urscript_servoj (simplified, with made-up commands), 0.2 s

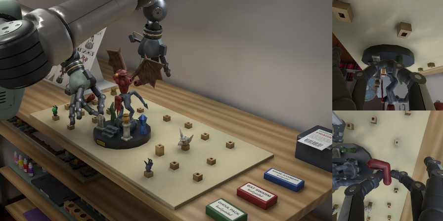R joints 107 -6 -115 53 -71 35 139, 628 54 161, -4 14 -99, 98 22 0, 10, tips 0 -16 145, 23 77 145, 0 11 146, -23 89 140. L joints 96 59 -116 121 -34 7 -23, 464 110 71, 9 -63 -77, 99 14 0, 0, tips 0 8 144, 23 -90 138, 0 -6 146, -23 -90 138. Torso joints 711. Base. Camera -264 -1044 638, 61 69 -39, 75 -66 0
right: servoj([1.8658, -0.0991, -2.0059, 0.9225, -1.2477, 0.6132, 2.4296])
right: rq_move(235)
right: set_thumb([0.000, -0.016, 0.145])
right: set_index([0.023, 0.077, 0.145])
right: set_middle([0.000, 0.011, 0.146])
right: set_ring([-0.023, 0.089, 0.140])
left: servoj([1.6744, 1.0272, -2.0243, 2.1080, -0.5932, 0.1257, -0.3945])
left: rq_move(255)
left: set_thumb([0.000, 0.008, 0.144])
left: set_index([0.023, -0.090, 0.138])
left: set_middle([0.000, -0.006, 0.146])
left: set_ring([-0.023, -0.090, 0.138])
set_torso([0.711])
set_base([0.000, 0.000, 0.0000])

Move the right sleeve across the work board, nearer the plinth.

right: servoj([1.7749, -0.1289, -2.0039, 0.8602, -1.2067, 0.5652, 2.5764])
right: rq_move(255)
right: set_thumb([0.000, -0.002, 0.138])
right: set_index([0.023, 0.077, 0.146])
right: set_middle([0.000, -0.010, 0.135])
left: servoj([1.6727, 1.0266, -2.0249, 2.1068, -0.5915, 0.1256, -0.3959])
left: set_thumb([0.000, 0.005, 0.143])
left: set_index([0.023, -0.091, 0.138])
left: set_middle([0.000, -0.003, 0.145])
set_base([0.000, 0.000, -0.0001])
